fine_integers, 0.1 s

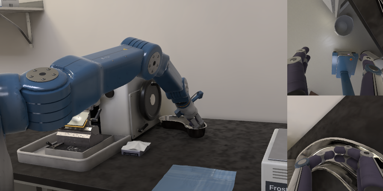R 620 -788 37, 50 -49 -71, -86 -29 -41, 0, tips 0 -9 129, 12 6 129, -12 5 131. L 659 225 98, 0 0 -100, 0 -100 0, 126, tips 0 75 145, 12 -74 147, -12 -74 147. Camera -579 -203 416, 93 -30 -19, -32 -95 -6
62026,-78841,3745,21908,-18345,11668,0,0,-943,12930,1151,561,12928,-1152,487,13063,65877,22476,9825,31412,-6,-59,12610,0,7515,14544,1151,-7409,14653,-1152,-7408,14653

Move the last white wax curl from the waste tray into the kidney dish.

61988,-78753,3152,21863,-18357,11717,0,0,-630,12656,1152,500,12898,-1151,290,13039,65872,22489,9838,31412,-6,-58,12610,0,7515,14544,1152,-7409,14653,-1151,-7409,14653
